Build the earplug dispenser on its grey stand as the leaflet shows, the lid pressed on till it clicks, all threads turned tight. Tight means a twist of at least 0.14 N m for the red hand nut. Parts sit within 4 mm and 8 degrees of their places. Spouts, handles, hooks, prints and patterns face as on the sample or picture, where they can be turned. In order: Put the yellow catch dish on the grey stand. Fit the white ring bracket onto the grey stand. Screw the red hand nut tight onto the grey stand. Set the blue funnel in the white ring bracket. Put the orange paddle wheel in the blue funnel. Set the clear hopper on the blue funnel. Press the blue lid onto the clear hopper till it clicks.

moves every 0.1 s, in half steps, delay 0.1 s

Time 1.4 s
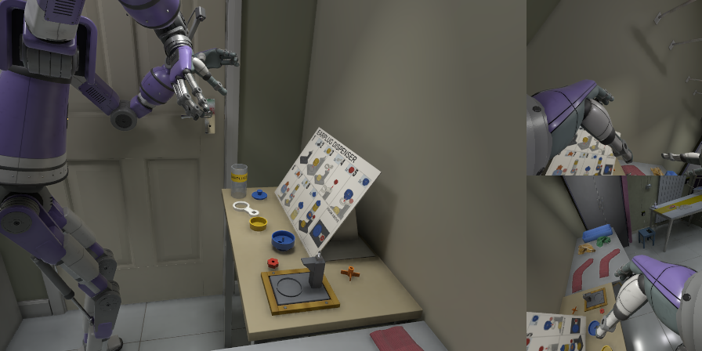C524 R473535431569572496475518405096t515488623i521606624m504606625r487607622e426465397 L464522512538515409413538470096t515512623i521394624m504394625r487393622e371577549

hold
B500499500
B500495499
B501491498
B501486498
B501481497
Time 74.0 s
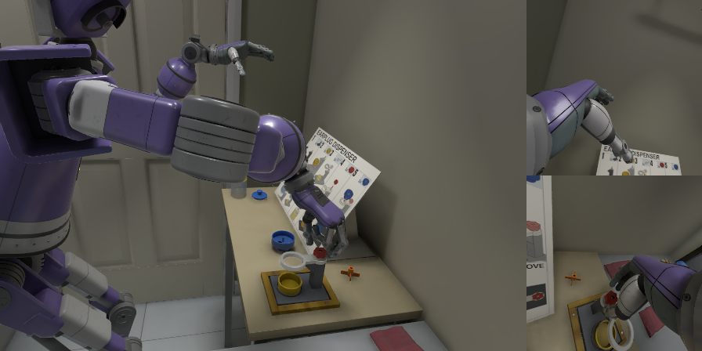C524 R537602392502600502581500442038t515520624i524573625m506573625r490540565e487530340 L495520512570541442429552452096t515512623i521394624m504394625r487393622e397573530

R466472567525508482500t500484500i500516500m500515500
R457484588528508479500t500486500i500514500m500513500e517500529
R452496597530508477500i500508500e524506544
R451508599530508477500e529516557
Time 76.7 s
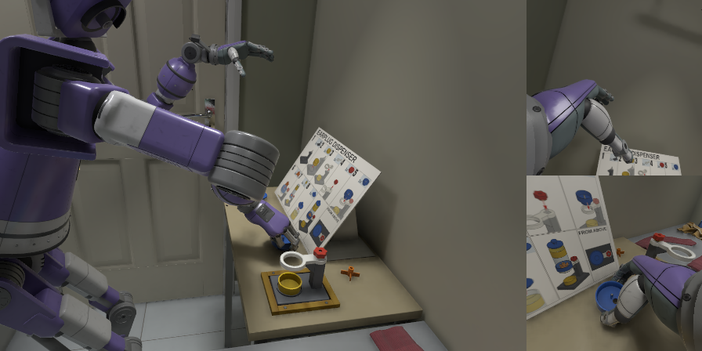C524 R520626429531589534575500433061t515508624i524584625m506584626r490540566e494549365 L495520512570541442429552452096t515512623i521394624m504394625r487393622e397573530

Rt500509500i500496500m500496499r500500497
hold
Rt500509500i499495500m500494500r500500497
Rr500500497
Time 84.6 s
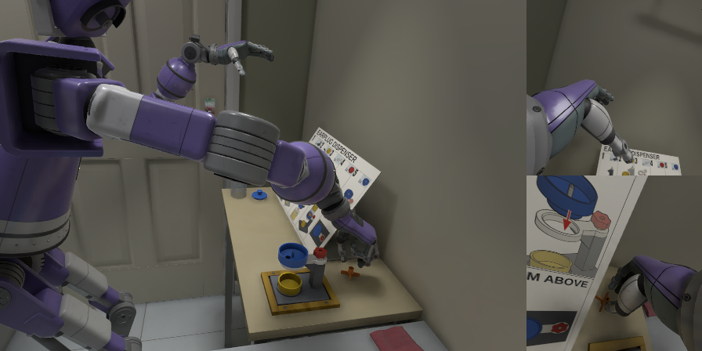C524 R561621404500600500598500478024t515528625i524566625m506566625r490540566e494538357 L495520512570541442429552452096t515512623i521394624m504394625r487393622e397573530

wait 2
R498510500
R498520500
R500526500
R502522500t500503500i500498500m500498500
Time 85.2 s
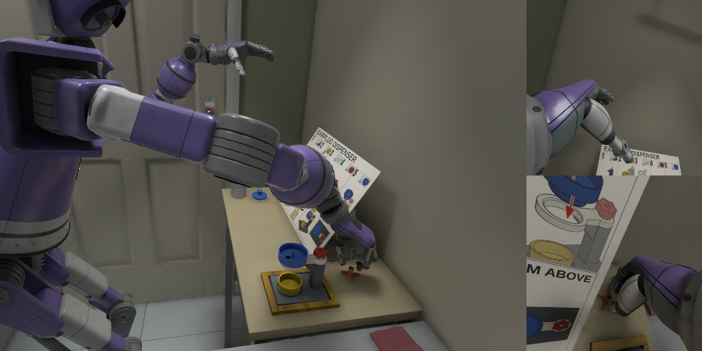C524 R561624404500600500598500478024t515528625i524566625m506566625r490540566e494539357 L495520512570541442429552452096t515512623i521394624m504394625r487393622e397573530

R500516500t500506500i500496500m500496500e501502506
R500508500m500496500e503498505
Rt500505500i500496500m500495500
Rt500505500i500496500m500495500
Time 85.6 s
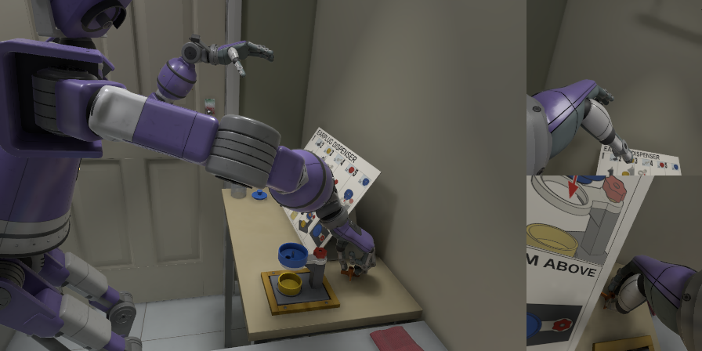C524 R561627404500600500598500478013t515533625i524562625m506561625r490540566e494541359 L495520512570541442429552452096t515512623i521394624m504394625r487393622e398573530

R500500500t500505500i500496500m500495500
Rt500505500i500496500m500495500
Rt500500499i500496500m501500500
Rt500504498i500499499m500499499
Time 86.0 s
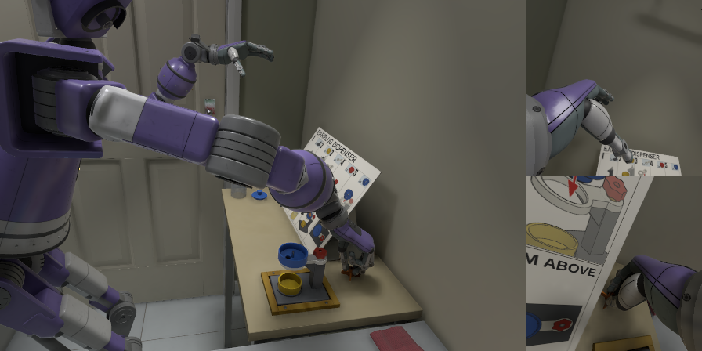C524 R561627404500600500598500478007t515536625i524558626m506557626r490540566e494541359 L495520512570541442429552452096t515512623i521394624m504394625r487393622e398573530

Rt500509497i499498499m500497498r500501498
Rt500508498i499500499m499497499r500500497
R500498500t501505499r500500497
R500482500500496500500i500498499r500500497
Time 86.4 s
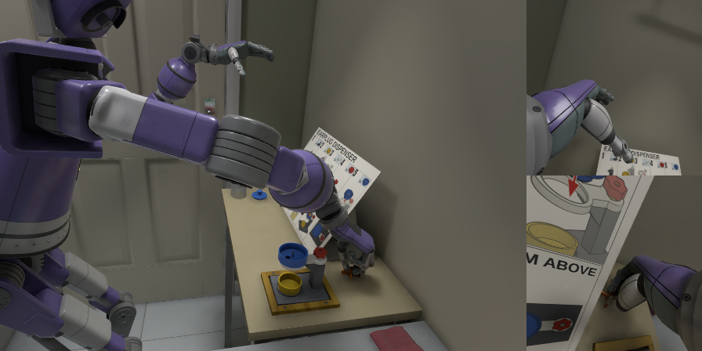C524 R561627404500600500598500478006t515538624i524559625m506558625r490540563e494541359 L495520512570541442429552452096t515512623i521394624m504394625r487393622e398573530

R498462500500492500500
R493434497500486500500t500505499r500501498
R482416492500480500500r500501498
R463408484500478500500i499497499
